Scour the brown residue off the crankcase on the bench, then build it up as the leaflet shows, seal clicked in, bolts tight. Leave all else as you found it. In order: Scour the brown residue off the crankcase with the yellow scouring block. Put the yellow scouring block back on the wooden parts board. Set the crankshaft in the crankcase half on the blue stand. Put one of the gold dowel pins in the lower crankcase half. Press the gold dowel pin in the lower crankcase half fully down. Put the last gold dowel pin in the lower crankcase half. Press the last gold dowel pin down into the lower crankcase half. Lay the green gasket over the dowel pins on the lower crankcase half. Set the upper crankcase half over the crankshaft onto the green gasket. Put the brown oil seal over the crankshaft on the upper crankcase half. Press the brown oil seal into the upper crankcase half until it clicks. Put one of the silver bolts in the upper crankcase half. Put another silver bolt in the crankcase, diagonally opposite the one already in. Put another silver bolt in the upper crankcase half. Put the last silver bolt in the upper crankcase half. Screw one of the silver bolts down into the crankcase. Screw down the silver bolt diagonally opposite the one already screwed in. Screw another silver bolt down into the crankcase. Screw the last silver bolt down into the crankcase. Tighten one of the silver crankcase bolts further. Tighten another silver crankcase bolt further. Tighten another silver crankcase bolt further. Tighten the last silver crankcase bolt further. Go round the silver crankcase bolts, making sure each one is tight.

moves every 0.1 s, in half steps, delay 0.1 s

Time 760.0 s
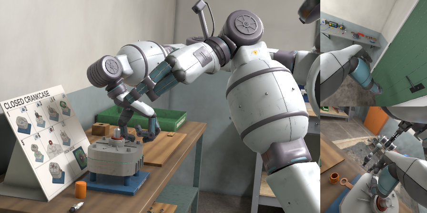C510 R487599648500600500600500499009t524537633i526580636m509554593e536530720 L490537503422561513514496599068t521502653i521382655m509446593e583596475

R500500500501502502500t500504500i501495500
Ri500495500
R498500501500502500500t499503500i500495500
R500500500500508500500t500502500i501495500e501494502
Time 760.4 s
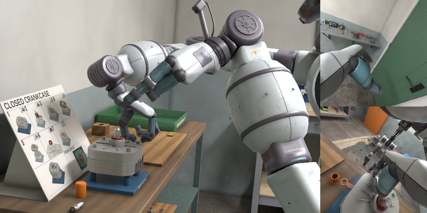C510 R486599648499600501600501498002t524542633i527573635m509554593e536530720 L490537503422561513514496599068t521502653i521382655m509446593e583596475

R499502498500534500500t500503500i501495500e508498518
R498500501500558500500t500504500i500495500
R497502504499548498500t500504500i500499500
Rt500504500
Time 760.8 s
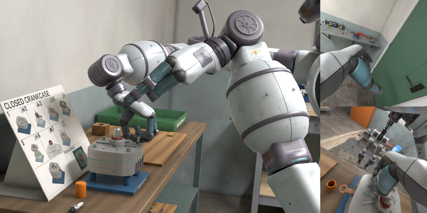C510 R486599648500600501596501472000t524545634i527569636m509555593e538530723 L490537503422561513514496599068t521502653i521382655m509446593e583596475

R498504501498504501500t500500499i500498499
Rt501506497i501492496m500500498
Rt502512493i503486492m500499496
R498502501500518500500t503517491i504483489e507496512
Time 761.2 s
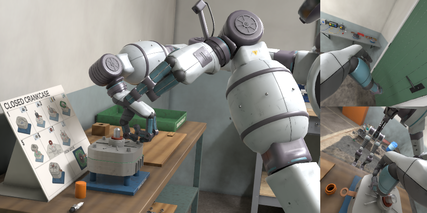C510 R486599648499600501595501468000t524545633i527569636m509555593e539531726 L490537503422561513514496599068t521502653i521382655m509446593e583596475

R495506503500550500500i503483490m500499496
R495502503500556500500t502511495i501489494m500500496e526500547
R499500503497534499500m500500496
Rt504510496i502490495m500500496
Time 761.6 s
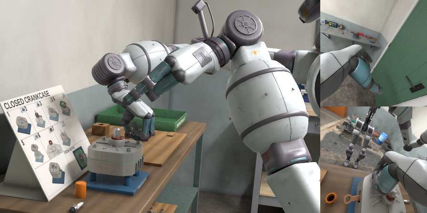C510 R486599649500600501582501443000t522553629i529561632m509554587e541531731 L490537503422561513514496599068t521502653i521382655m509446593e583596475

Rt505511497i502490495m500500496
R497500499500500500500t505507499i501494497m500500496
R498502501t505502502i501500500m500500496
Rt505493505i499509504m500501497
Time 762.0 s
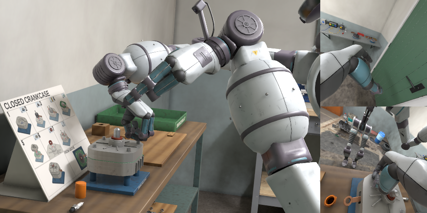C510 R486599648500600500581500442000t519557628i529556631m509554582e542531732 L490537503422561513514496599068t521502653i521382655m509446593e583596475

Rt504492505i499511505m500500503
Ri500509504m500500507
Rt502496501i500506502m500500507
Rt501492500i500509501m500500506
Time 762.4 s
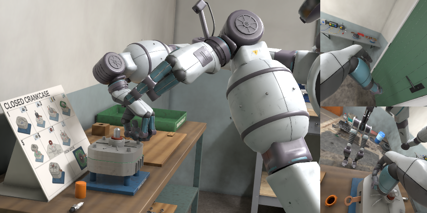C510 R486598648500600500581500442000t522549633i529567635m509554586e542531732 L490537503422561513514496599068t521502653i521382655m509446593e583596475

Rt501489501i499512501m500500506
Rt501489500i499512501
Ri498507500
R500498500t500497500
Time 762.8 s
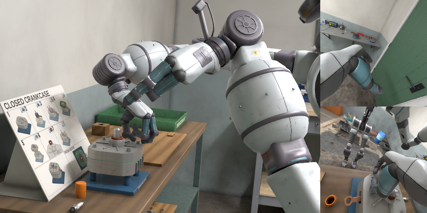C510 R486599648500600500581500442009t524538633i528579636m509554592e542531732 L490537503422561513514496599068t521502653i521382655m509446593e583596475

Ri498500499
hold
Rt500501500
Rt501501500i500499500
hold
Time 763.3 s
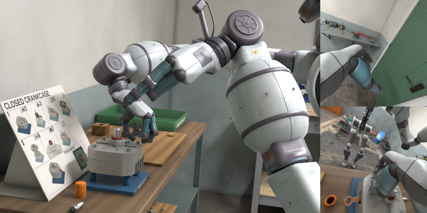C510 R486599648500600500581500442011t523536633i526580635m509554592e542531732 L490537503422561513514496599068t521502653i521382655m509446593e583596475

hold
R500494500
R500488500
R500484500
R500486500
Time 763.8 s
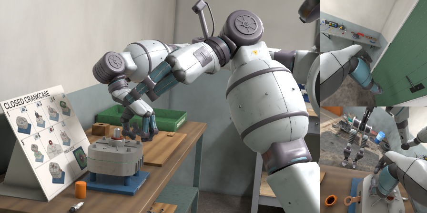C510 R486597648500600500581500442010t524537633i526579635m509554592e542531732 L490537503422561513514496599068t521502653i521382655m509446593e583596475

hold
hold
hold
R500502500500492500500
R500502500500484500500
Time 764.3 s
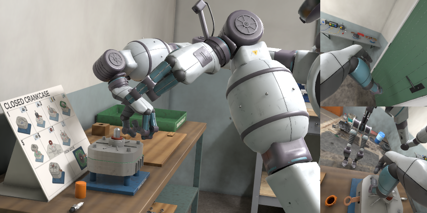C510 R486596648500600500581500442010t524537633i526579635m509554592e542530732 L490537503422561513514496599068t521502653i521382655m509446593e583596475

R502504499500474500500e487498477
R502506499500468500500
R502506499500464500500
R502506499500462500500
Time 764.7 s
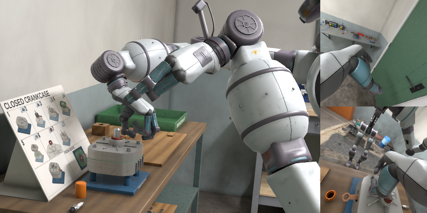C510 R486597648500600500590500456010t524537633i526579635m509554592e540530729 L490537503422561513514496599068t521502653i521382655m509446593e583596475

R500506500502460499500e487496468
R502508499502462499500
R500506500502466499500
R502506499500472500500
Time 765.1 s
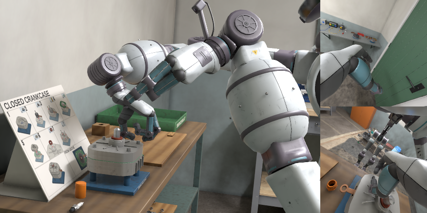C510 R486598648500600500598500481010t524537633i526579635m509554592e538530723 L490537503422561513514496599068t521502653i521382655m509446593e584596475

R500502500501478502500
R500502500501484502500e497490490
R502502499
hold
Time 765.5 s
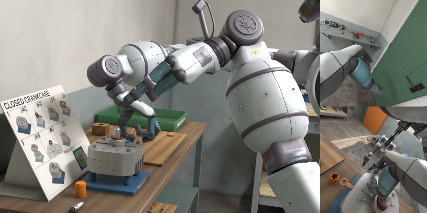C510 R486599648500600500600500498010t524537633i526579635m509554592e536530720 L490537503422561513514496599068t521502653i521382655m509446593e584596475

hold
hold
R499500503i500499500
R499500503501502497500t500504500i500495500
hold
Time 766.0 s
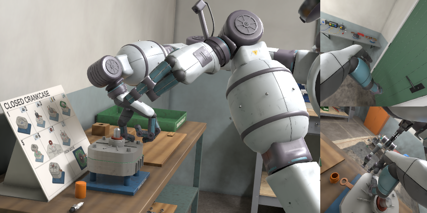C510 R486599648500600500600500499010t524537633i526579635m509554592e536530720 L490537503422561513514496599068t521502653i521382655m509446593e584596475

Rt500504500i501495500
R499500498500502500500t500503500i501495500
R500500500500508500500i501495500
R500500500501534502500t500503500i500495500
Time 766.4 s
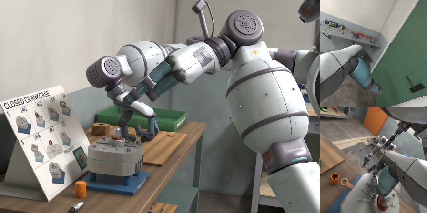C510 R486599649501600500600499498002t524541633i527573635m509554592e536530719 L490537503422561513514496599068t521502653i521382655m509446593e584596475

R498500501501558502500t500503500i500495500e519504542
R498500501500548500500t500504500i500495500
Rt500504500
Rt500501500i500499499
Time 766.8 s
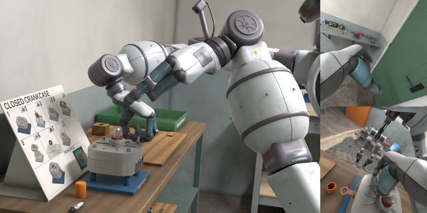C510 R487599648500600501595500470000t524544633i527569636m509555593e538531725 L490537503422561513514496599068t521502653i521382655m509446593e584596475

Rt501506497i502493496m500500498
Rt502513493i503487492m500499496
R497504504500518500500t502517491i503482490
R496504505500550500500m500500496e521504541
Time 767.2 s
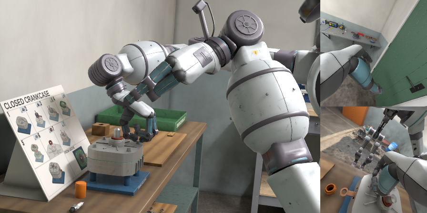C510 R486599648500600501595500468000t524545633i528569636m509555591e538531725 L490537503422561513514496599068t521502653i521382655m509446593e584596475

R496504505500558500500i501483490m500500496
R496504505498534501500m500500496
Rm500500496
hold
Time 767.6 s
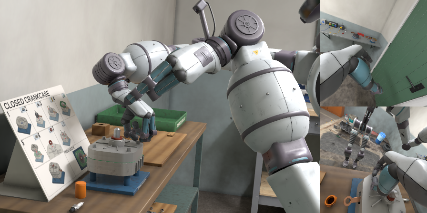C510 R486598648500600501582500442000t523545634i529569636m509554586e542531732 L490537503421561513514496599068t521502653i521382655m509446593e583596475

Rm500500496
R497506502500506500500
R497506502500534500500m500500496e515500526
R497506502500558500500
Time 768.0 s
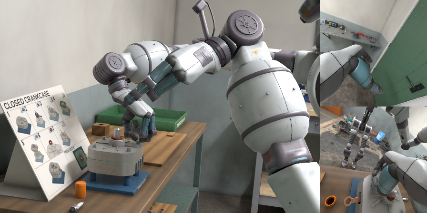C510 R486598648500600500581500441000t523545634i528569637m509554582e542531733 L490537503422561513514496599068t521502653i521382655m509446593e583596475

R497506502499548498500e524498539
R497506502499522498500i503482489m500502499
hold
hold
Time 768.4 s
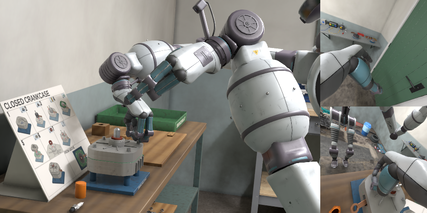C510 R486598648501600500561500421000t523545634i528569637m509555579e546530739 L490537503421561513514496599068t521502653i521382655m509446593e583596475

hold
R497506502500532500500
R497506502500560500500e538488552
R497504502498552501500
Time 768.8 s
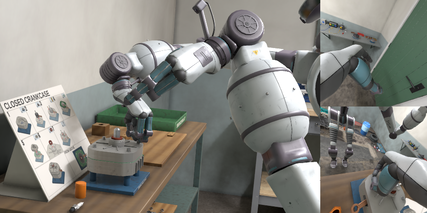C510 R486598648501600501555500417000t524545634i527569637m509556579e548530741 L490537503422561513514496599068t521502653i521382655m509446593e583596475

hold
hold
R498504501500500500500
hold
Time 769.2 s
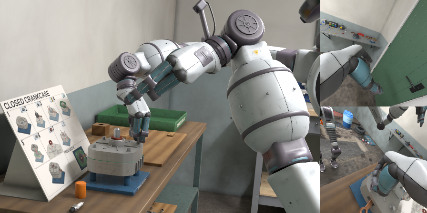C510 R486598648501600500535500406000t523545634i527569637m509556579e552529746 L490537503422561513514496599068t521502653i521382655m509446593e584596475

R498506501500518500500
R497506502500550500500
R497504502500556500500e531476535
R497504502500534500500
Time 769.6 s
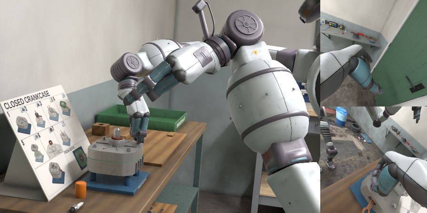C510 R485599649501600500521500402000t523545634i527569637m509556579e554528749 L490537503422561513514496599068t521502653i521382655m509446593e583596475

R498504501
hold
hold
R499504503500534500500
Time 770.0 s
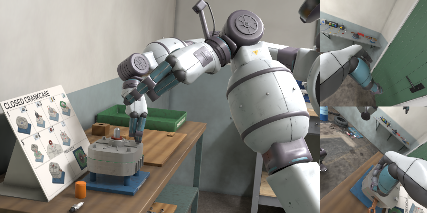C510 R485599649501600500506500400000t523545634i527568637m509556579e557525752 L490537503422561513514496599068t521502653i521382655m509446593e583596475

R497504504500560500500e531454526
R499504503498550501500
hold
R498504501500504500500
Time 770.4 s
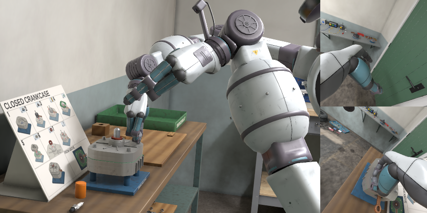C510 R485599649501600500479500402000t523545634i527568637m509556579e560519755 L490537503421560513514496599068t521502653i521382655m509446593e584596475

Rt502516491i504482488
hold
R500500500
hold
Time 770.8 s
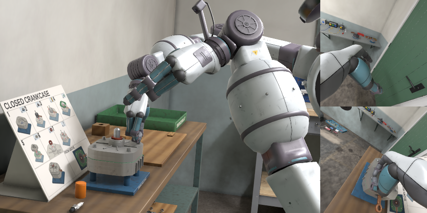C510 R485599649501600500477500403000t523545634i527568637m509556579e561518756 L490537503422561513514496599068t521502653i521382655m509446593e584596475

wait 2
Rt501510495i502489493
Rt500502499i500498499
Rt500499500i500501500
hold
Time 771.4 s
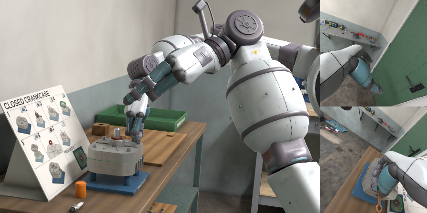C510 R485598649501600500477500403000t523545634i527568637m509556579e561518756 L490537503422561513514496599068t521502653i521382655m509446593e584596475

Rt500498500i500502500
Rt500497500i499504500m500499503
Rt501494500i499507499m500499507
Rt501492500i499509499m500500507
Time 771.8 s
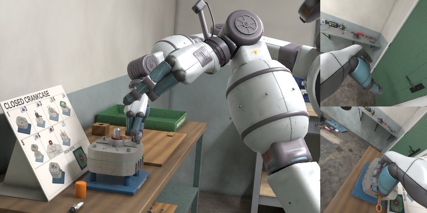C510 R485598649501600500477500403000t523543634i527570637m509556579e561518756 L490537503422561513514496599068t521502653i521382655m509446593e584596475

Rt501494500m500500507
Rt501498500m500500507
Rm500499506
hold
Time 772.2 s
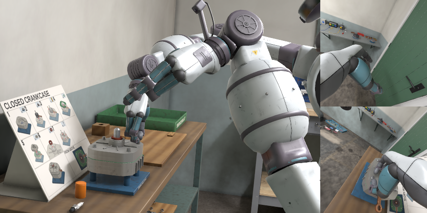C510 R485598649501600500477500403011t524536634i526579636m509555588e561518756 L490537503422561513514496599068t521502653i521382655m509446593e584596475

hold
Rm500500501
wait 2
R500480500
R497458499500502500500
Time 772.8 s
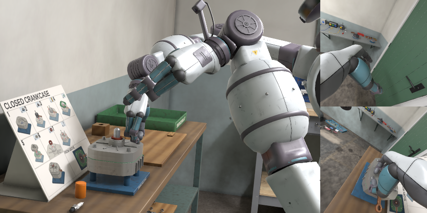C510 R485598649501600500477500403010t524537634i526579636m509555593e561518756 L490537503422561513514496599068t521502653i521382655m509446593e584596475

R490438494e502468495
R483434491500506500500e498462488
R479448487500518500500e499454487
R479472487500532500500
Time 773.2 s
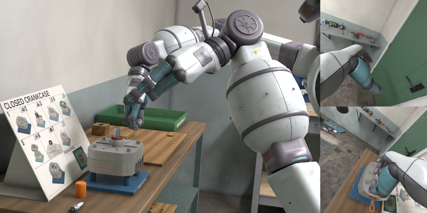C510 R483586648500600500474500403010t524537634i526579636m509555593e561513755 L490537503422561513514496599068t521502653i521382655m509446593e584596475

R479490487500538500500
R474494487501538502500
R471496484501538502500e495436466
R469500481501540502500e488434454
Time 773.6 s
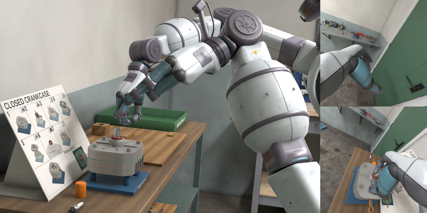C510 R478584645501600500450500413010t524537634i526579636m509555593e561503751 L490537503422561513514496599068t521502653i521382655m509446593e584596475

R468502479501540502500e490428449
R468500479501540502500e488434445
R467500482501538502500e486446446
R468500484501538502500e484468454
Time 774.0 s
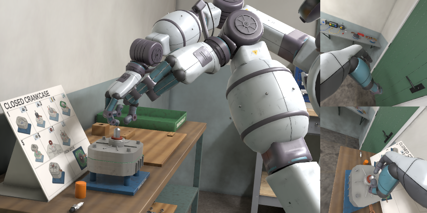C510 R472584641501600500430500428010t524537634i526579636m509555593e559490742 L490537503422561513513496599068t521502653i521382655m509446593e584596475

R467498482501540502500e481486462
R466502480501540502500e478496464
R466500480501540502500e477492458
R466500480501538502500e479482450
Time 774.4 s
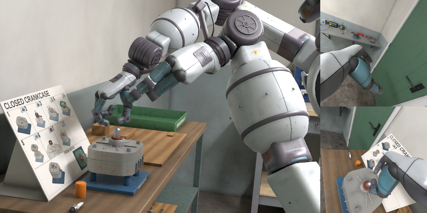C510 R464584637500600500412500453010t524537634i526579636m509555593e555486733 L490537503422561513513496599068t521502653i521382655m509446593e584596475

R469504481501538502500
R471504482501538502500
R476506486501538502500
R480510488501534502500
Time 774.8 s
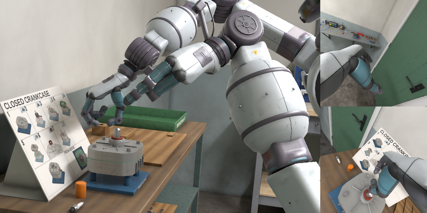C510 R458584634500600500402500478010t524537634i526579636m509555593e550484723 L490537503422561513513496599068t521502653i521382655m509446593e584596475

R483514489503526501500
R483518491503518501500e481518478
R486532492500510500500e478540494
R488544495e479548503
